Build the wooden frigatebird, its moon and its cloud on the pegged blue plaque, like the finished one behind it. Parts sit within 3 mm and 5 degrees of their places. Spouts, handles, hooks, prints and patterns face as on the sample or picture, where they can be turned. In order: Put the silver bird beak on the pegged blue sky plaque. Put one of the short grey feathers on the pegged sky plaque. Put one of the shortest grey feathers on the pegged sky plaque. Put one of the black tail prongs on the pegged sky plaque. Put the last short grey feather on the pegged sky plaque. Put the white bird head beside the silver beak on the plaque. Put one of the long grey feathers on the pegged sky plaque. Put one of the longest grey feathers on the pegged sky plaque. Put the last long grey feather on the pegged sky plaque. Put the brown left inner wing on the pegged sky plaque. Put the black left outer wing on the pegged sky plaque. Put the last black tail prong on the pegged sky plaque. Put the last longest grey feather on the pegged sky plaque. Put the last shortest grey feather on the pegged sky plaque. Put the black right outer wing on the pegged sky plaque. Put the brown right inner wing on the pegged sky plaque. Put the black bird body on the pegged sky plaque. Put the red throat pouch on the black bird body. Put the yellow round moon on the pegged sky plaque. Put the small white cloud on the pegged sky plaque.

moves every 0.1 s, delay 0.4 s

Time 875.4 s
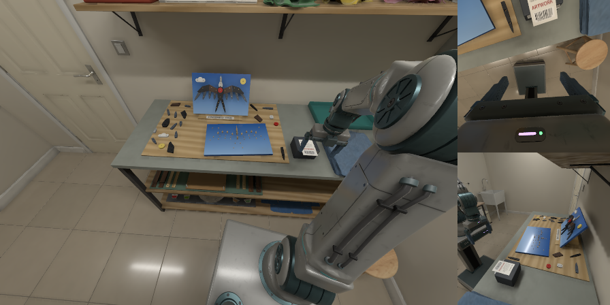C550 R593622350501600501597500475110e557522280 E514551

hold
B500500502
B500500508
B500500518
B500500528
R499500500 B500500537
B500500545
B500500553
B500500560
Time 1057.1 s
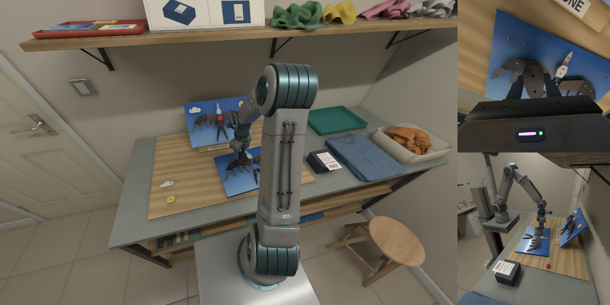C547 R521654388499600500576500565042e531535325 E486547

hold
R501502500
R500500500500500500500
hold
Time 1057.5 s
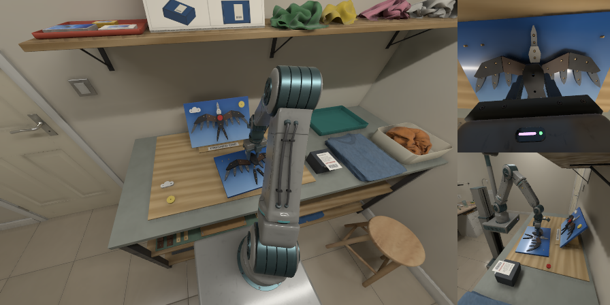C547 R536659389500600500594500533042e535537327 E486547

hold
R499502500
R499504499
R500506499
R500506500
R500507500
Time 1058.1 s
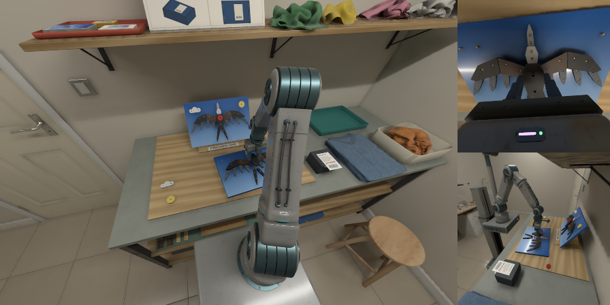C547 R537660389500600500595500532042e535537329 E486547

R500509500
R500512500
R500514500
R500512500
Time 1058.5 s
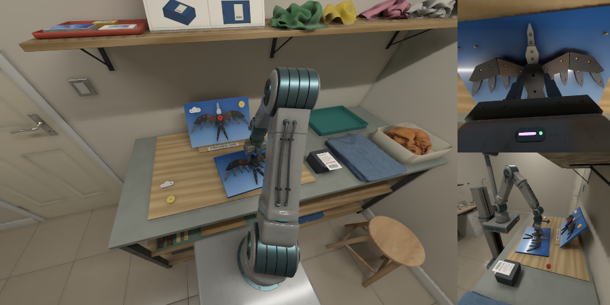C547 R537662389500600500595500532042e535538330 E486547

hold
R500503500
R500502500
R500501500
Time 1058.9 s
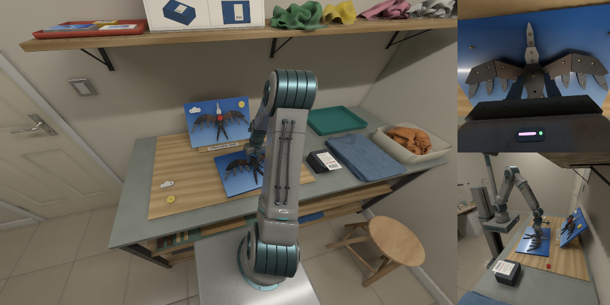C547 R537666389500600500595500532042e536540332 E486547

hold
hold
R500501500500501500510
R500501500500501500506
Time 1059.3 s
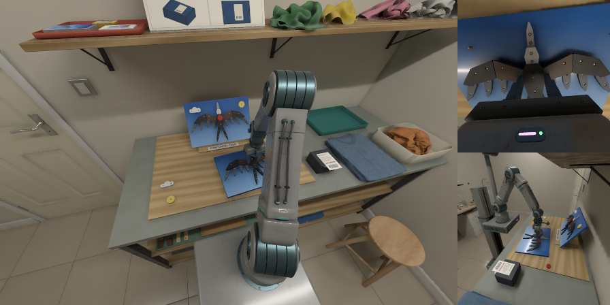C547 R537666389500600500595500532042e536540332 E486547

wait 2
R500497500
R500492500
R504485504500500501500
R512480511
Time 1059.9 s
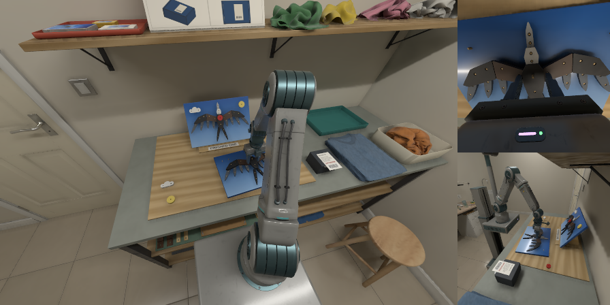C547 R537666389500600500595500531048e535540332 E486547

R525480522
R537485533
R545491540500500500497
R548496543
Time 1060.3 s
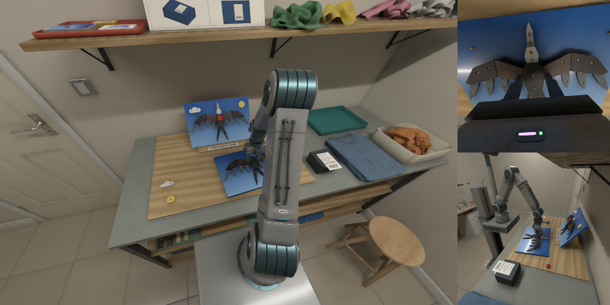C547 R537664389500600500595500531048e536539331 E486547

R548499543
R547502543
R547505543501501499500
R547508543
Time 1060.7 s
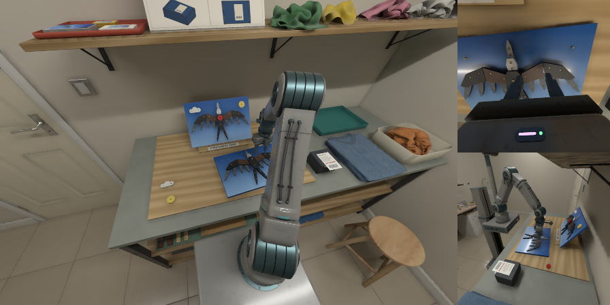C547 R550657401499600500595501531046e542542334 E486547

R547512543
R546516542
R541520538500500500500
R533523531
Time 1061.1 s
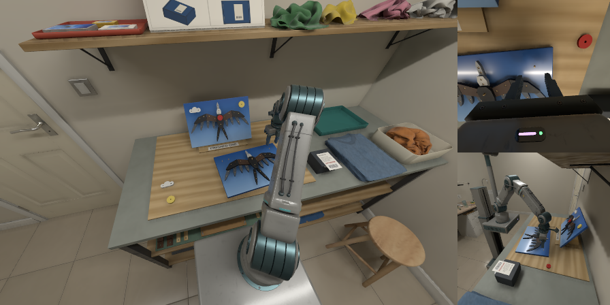C547 R569658418499600500595501531045e551555344 E486547

R522523521
R512518511
R504510504
hold
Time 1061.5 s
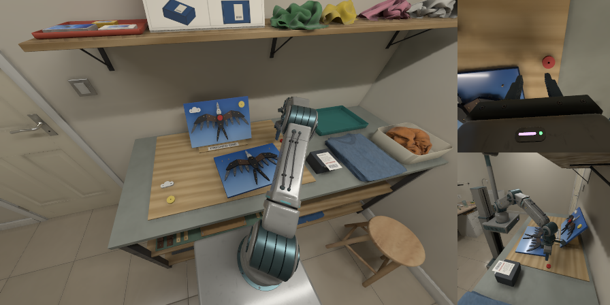C547 R586662432500600500595500530045e561577355 E486547

R500501501
hold
hold
hold
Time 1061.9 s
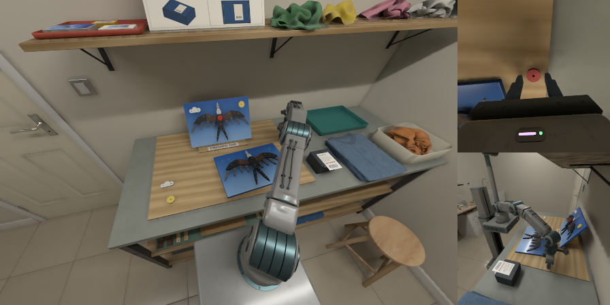C547 R594671439500600500595500530045e564593359 E486547

R499505500
R499510500
R499511500
R500506500
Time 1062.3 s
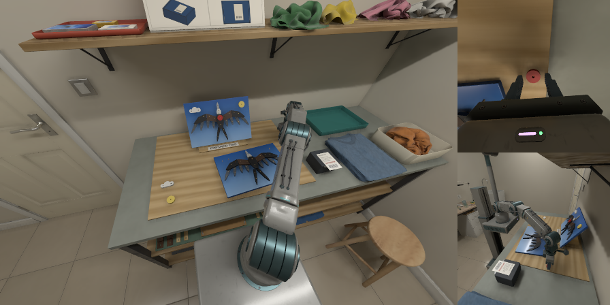C547 R594671439500600500595500530045e564593359 E486547

hold
hold
hold
R500500500500501500472
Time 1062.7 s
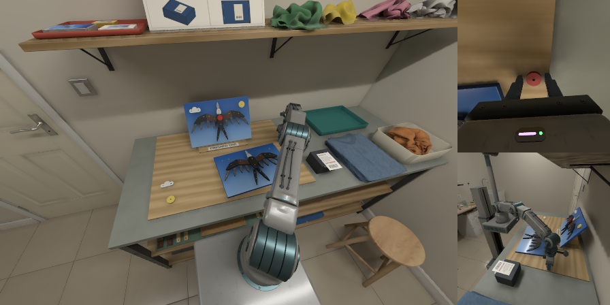C547 R593674439500600500595500530045e564595359 E486547

hold
hold
hold
hold
hold
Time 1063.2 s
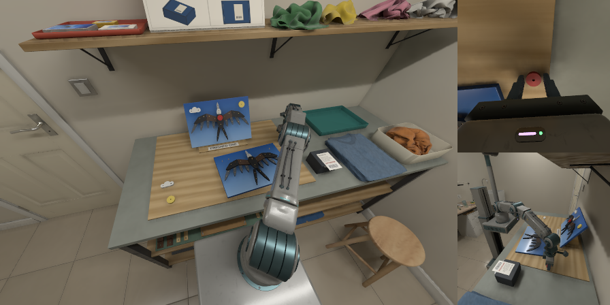C547 R594675439500600500596500529031e564595359 E486547

R500495500
R499489499
R495478495
R488470489
R475466479500499500500
R463469469
R455476462
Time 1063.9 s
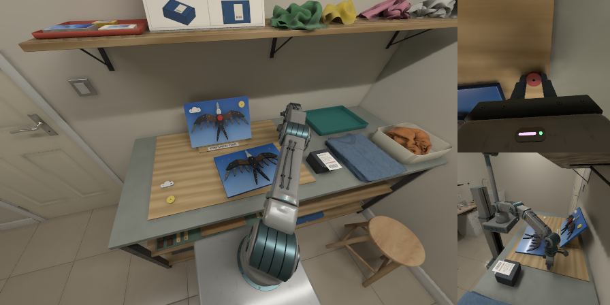C547 R594674439500600500596500529031e564593359 E486547

R452483459
R452489459
R451492459499499500500
R451495458
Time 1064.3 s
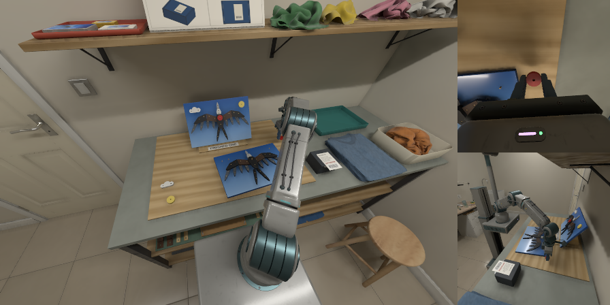C547 R585661432500600500595500530031e559572353 E486547

R451498458
R452501458
R453504460
R458508464
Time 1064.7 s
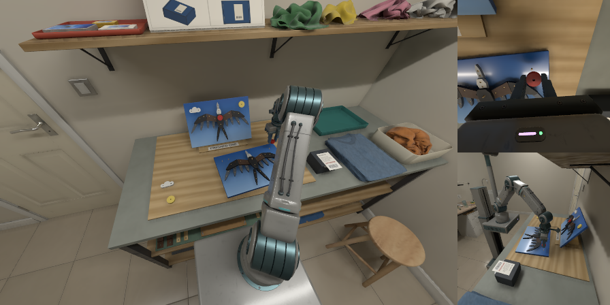C547 R566656416500600501595500530031e549552342 E486547

R466511471
R479511481
R489509491500499500500
R496506497
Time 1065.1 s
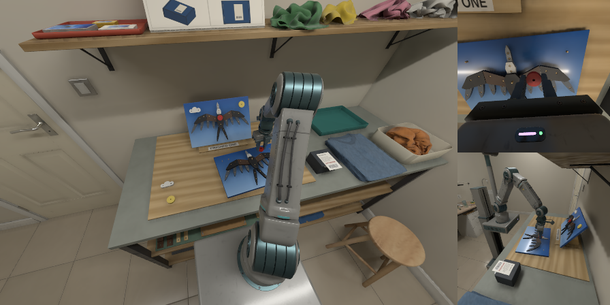C547 R546656400500600500595500531031e539541332 E486547

R499503499
hold
hold
hold
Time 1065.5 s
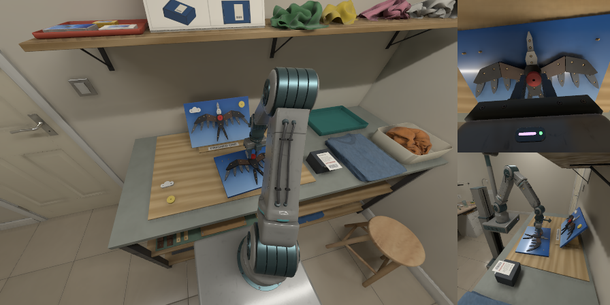C547 R536660391500600500595500531031e535538330 E486547

R500501501500501500500
R500503501
R500505501
R500507500
R500508500
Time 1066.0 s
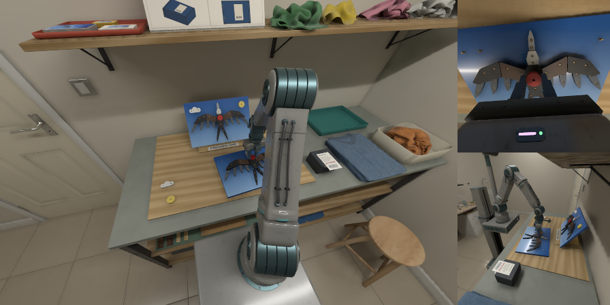C547 R536660391500600500595500532031e535538330 E486547

R500509500
R500508500
hold
R500502500
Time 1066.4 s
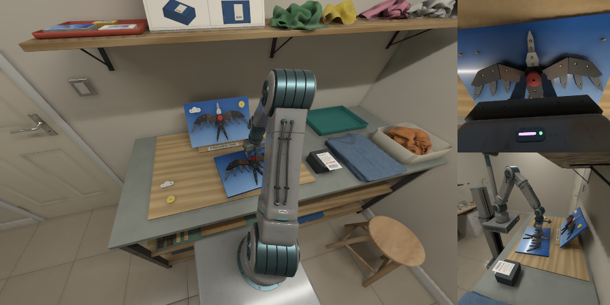C547 R536663391500600500595500531031e535539331 E486547

R500501500
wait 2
R500501500500500500510
R500501500500500500506
R500500500
hold
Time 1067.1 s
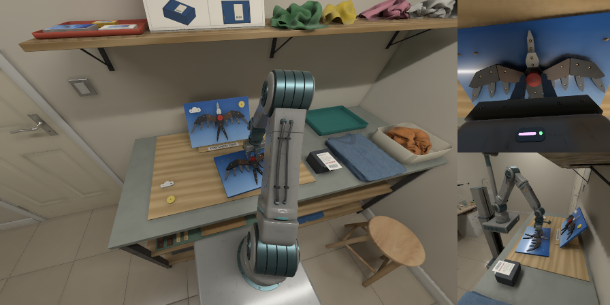C547 R536664391500600500595500531031e535540332 E486547

R500496500
R501491500
R495486497500500501500
R485483492
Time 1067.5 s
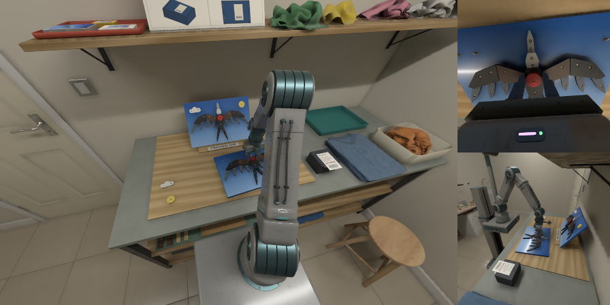C547 R536664391500600500595500531037e535540332 E486547

R469484483500500500515
R455486475
R446490470
R443493469
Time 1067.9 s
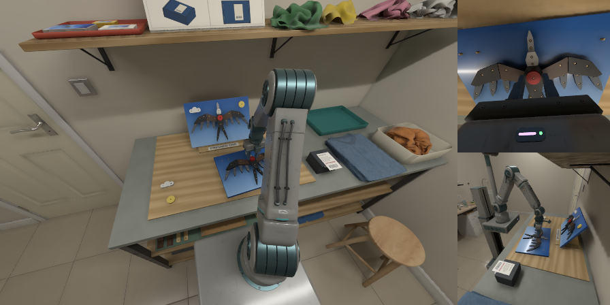C547 R536661391500600500595500531037e534539330 E486547

R443496469499501500500
R442498469
R442499468
R442500468500500500500
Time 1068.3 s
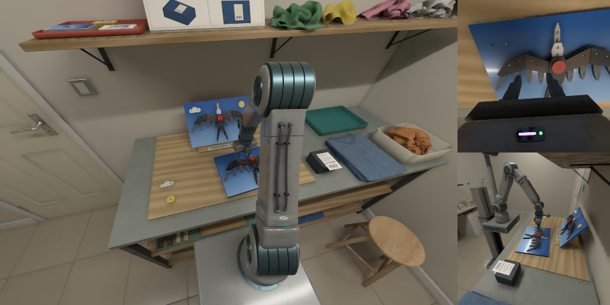C547 R520656382500600501595500531052e527533322 E486547

R443501468
R443503469
R443504469500501500500
R442506469
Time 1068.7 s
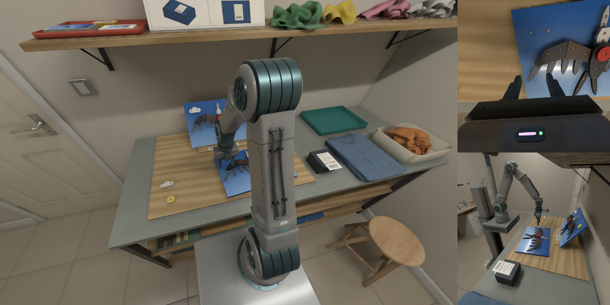C547 R496654370500600500595500530052e518530315 E486547

R442508469
R443510469
R444512469
R445516469
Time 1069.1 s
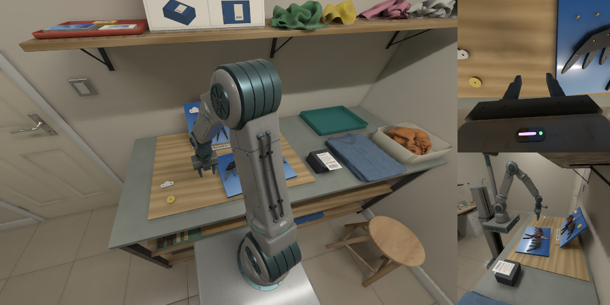C547 R476655359500600500595500530052e508530311 E486547

R450520473
R458524478
R472523485500501500500
R486519492
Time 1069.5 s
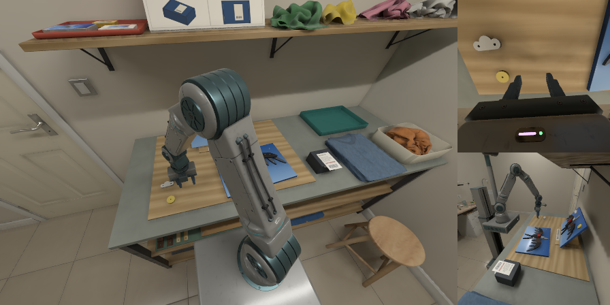C547 R450659345500600500596500529052e495534309 E486547

R496511498
R500505500
R500501500
hold
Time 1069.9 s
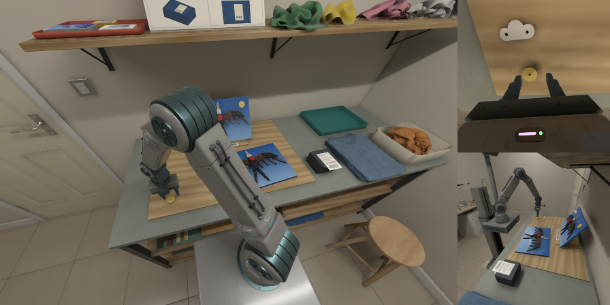C547 R433668336501600500596500529052e482541309 E486547

hold
hold
R500506500
R500511500
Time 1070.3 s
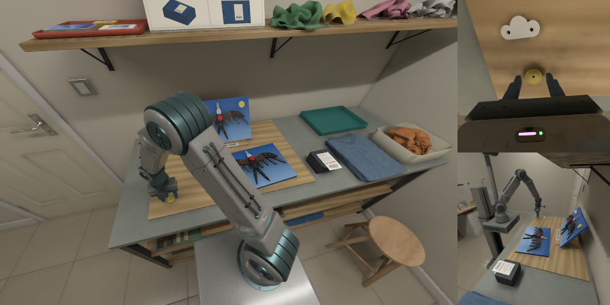C547 R432671335500600500596500528052e479543309 E486547

R500511500
R500506500
hold
hold
R500500500500500500471
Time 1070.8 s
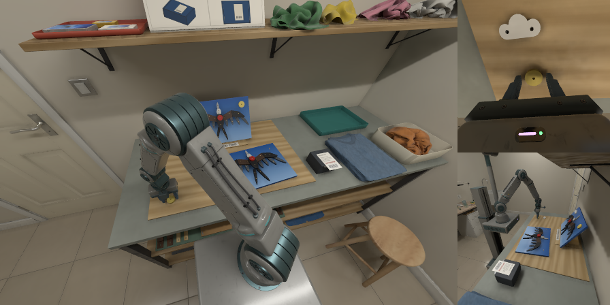C547 R432674335500600500596500528052e478544310 E486547

hold
hold
hold
hold
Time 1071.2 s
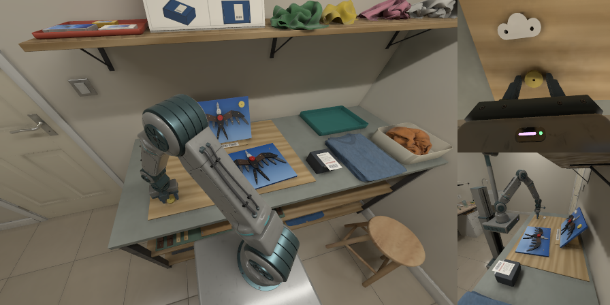C547 R432675335500600500596500528046e477545310 E486547

hold
R500495500
R502489501
R510481506
R521476513
R536476523
R547479529
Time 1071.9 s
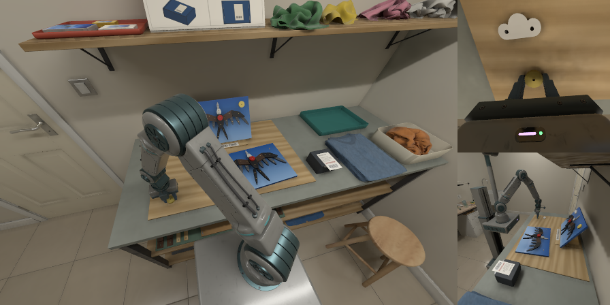C547 R432674335500600500596500528037e477544310 E486547

R554484533500499500500
R555487533
R555490534
R555491534
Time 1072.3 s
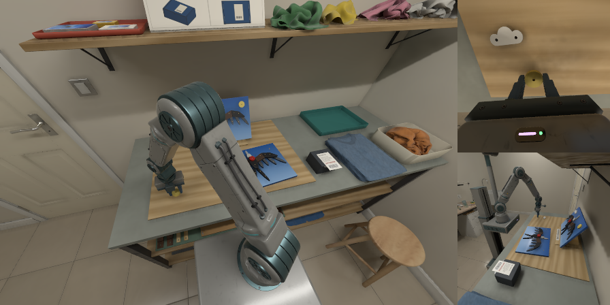C547 R442665341500600500596500528037e486538310 E486547

R556492534
R556493534500500500500
R556495534
R555496535500499500500
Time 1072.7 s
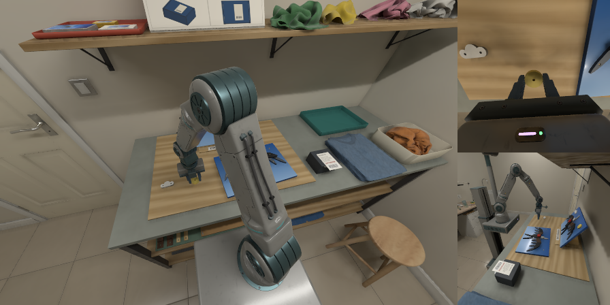C547 R464660355500600500596500529037e500533313 E486547

R555497535
R555497535
R556498534
R556499534500500500500e528508517
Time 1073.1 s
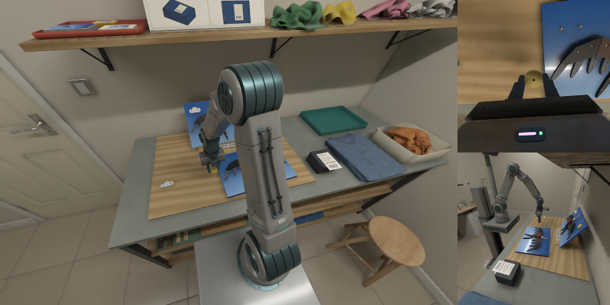C547 R486657368500600500596500530037e512532316 E486547

R556500534
R556500535
R555502535
R555503535
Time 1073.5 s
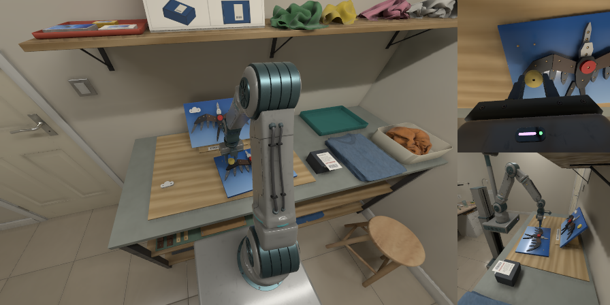C547 R509656382500600500595500530037e522533322 E486547

R556504535500499500500
R556506534
R555509534
R553512533
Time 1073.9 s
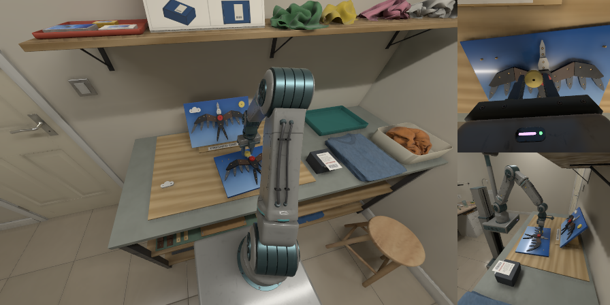C547 R531657396500600500595500530037e533538330 E486547

R546515529
R537517523
R523516515
R511513507
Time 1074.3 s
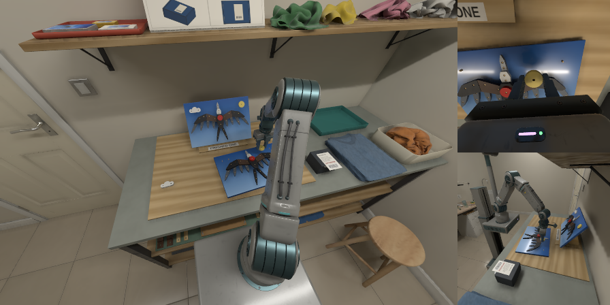C547 R553660409500600499595501531037e543547338 E486547

R502507502
hold
hold
hold
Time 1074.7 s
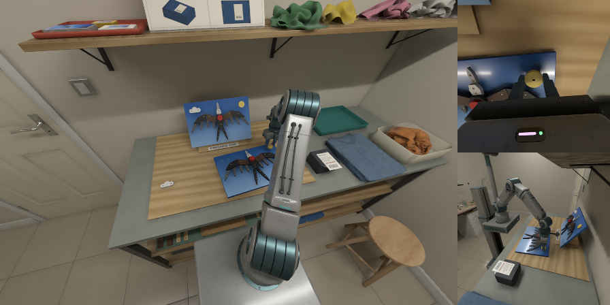C547 R567666417500600499595500531037e551557346 E486547

R500500500
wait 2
R500502500
R499504500
R499506500
R499507500
R500508500
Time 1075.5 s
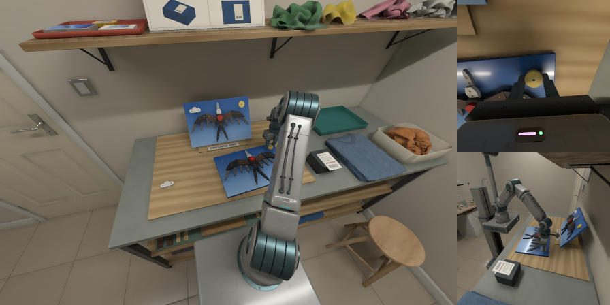C547 R567667418500600500595500531037e552559347 E486547

R500509500
R500509500
hold
R500503500
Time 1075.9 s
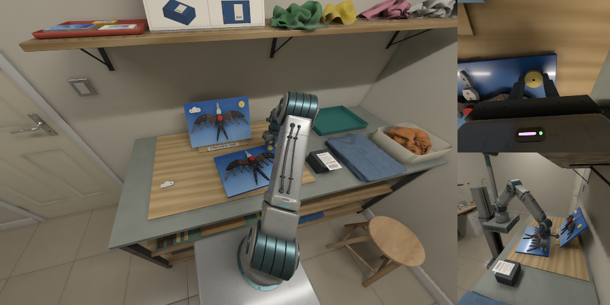C547 R567669418500600500595500531037e552560347 E486547

R500502500
R500501500
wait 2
R500501500500500500510
R500501500500500500506
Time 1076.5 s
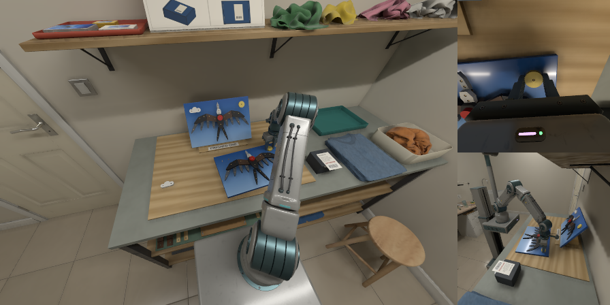C547 R567671418500600500595500531037e552560348 E486547

hold
hold
R500497500
R500492500
R493485497500502500500
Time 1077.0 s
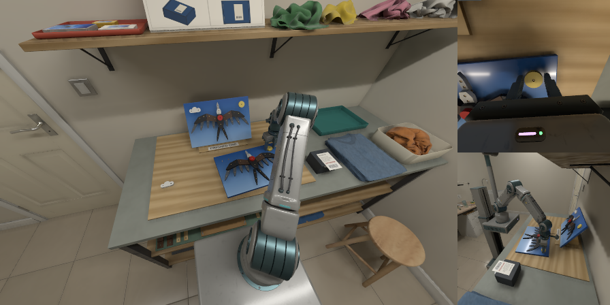C547 R567671418501600500595500531043e552560348 E486547

R481481492500505500500
R464481485500511500503
R450484478500516500500
R440488474500519499500
R436491473500520499500
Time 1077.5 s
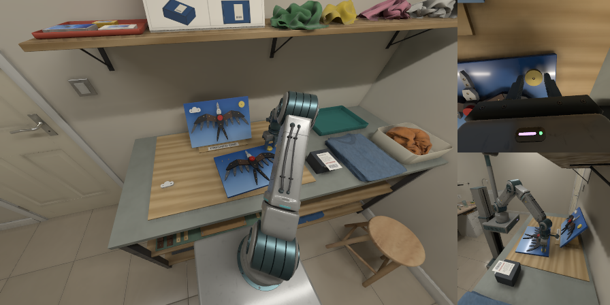C547 R566668417500600500595500531043e551559347 E486547

R435493472500520500500
R436495472500520501500
R436496472500520500500
R436497473499520500500
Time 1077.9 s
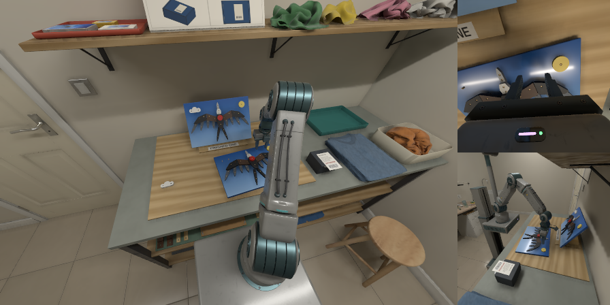C547 R548662410501600500599499512046e540549341 E486547

R436498473499520500500
R437499472500521500500
R436500472500521500500
R435500472500520500500
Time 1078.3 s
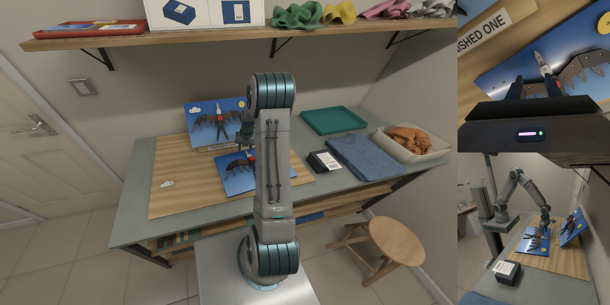C547 R526660400500600501599500487046e524541334 E486547

R435501473500520500500
R436503473500520500500
R436504472500521500500
R437504473500521500500
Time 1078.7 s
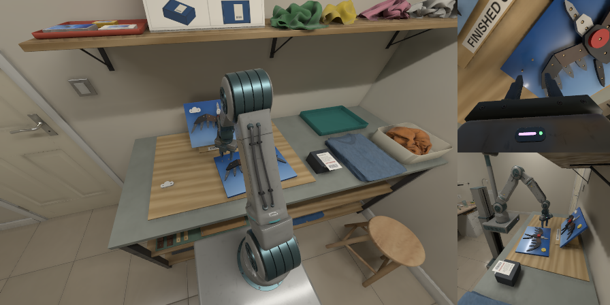C547 R497659388501600500590500457046e510538326 E486547

R436504473500520500500
R436506473500520501500
R436509473500520501500
R437511473500520500500
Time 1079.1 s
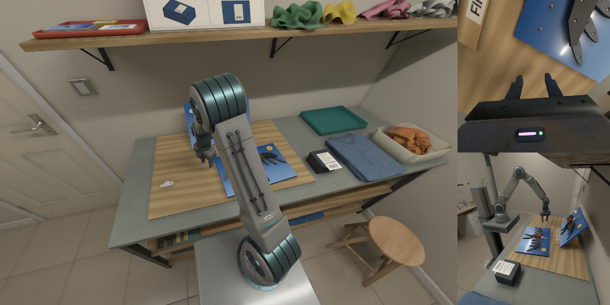C547 R471660377501600500575500434046e495539320 E486547

R441513475500519500500
R448517478500517500500
R463517484500512500500
R479515490500507500500
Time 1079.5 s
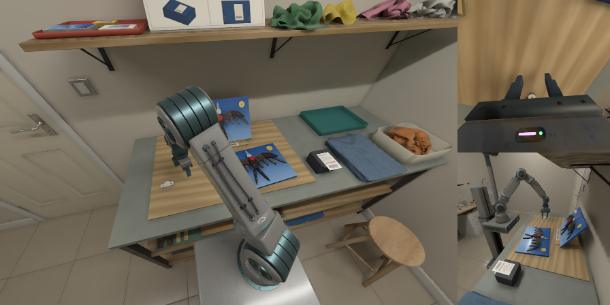C547 R445662366500600500553500415046e481543313 E486547

R491510496
hold
hold
hold
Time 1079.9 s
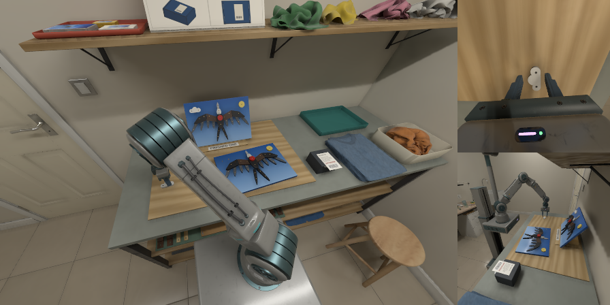C547 R424669357501600500533499406046e467552308 E486547

hold
hold
R500505501
R500510502
R500510502
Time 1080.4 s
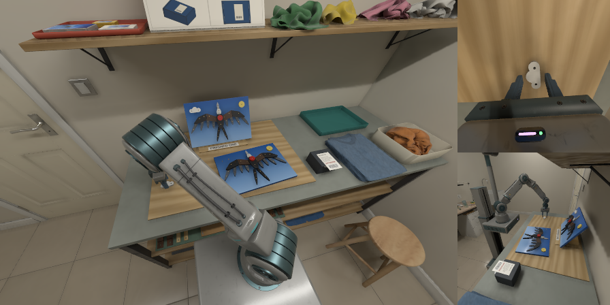C547 R422671356500600500531500405046e465554307 E486547

R500506501
hold
hold
R500500500500500501471
